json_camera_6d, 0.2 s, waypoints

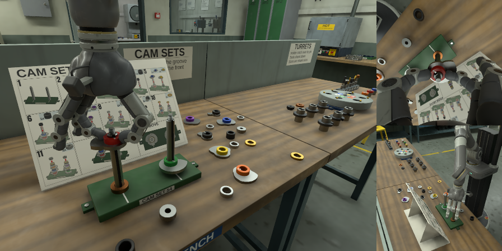R -157 28 428, -5 89 45, -99 -11 9, 28, tips 0 -29 157, 30 95 176, 0 22 160, -30 95 177. Camera 362, 3 -90 -43
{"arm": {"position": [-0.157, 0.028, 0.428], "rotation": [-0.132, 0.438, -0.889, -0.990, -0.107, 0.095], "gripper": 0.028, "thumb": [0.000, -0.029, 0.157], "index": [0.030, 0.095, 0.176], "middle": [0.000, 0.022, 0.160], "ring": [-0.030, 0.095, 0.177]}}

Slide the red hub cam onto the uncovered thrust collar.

{"arm": {"position": [-0.158, 0.041, 0.435], "rotation": [-0.133, 0.536, -0.834, -0.991, -0.101, 0.093], "gripper": 0.013, "thumb": [0.000, -0.016, 0.151], "index": [0.030, 0.094, 0.176], "middle": [0.000, 0.000, 0.148], "ring": [-0.030, 0.095, 0.176]}}
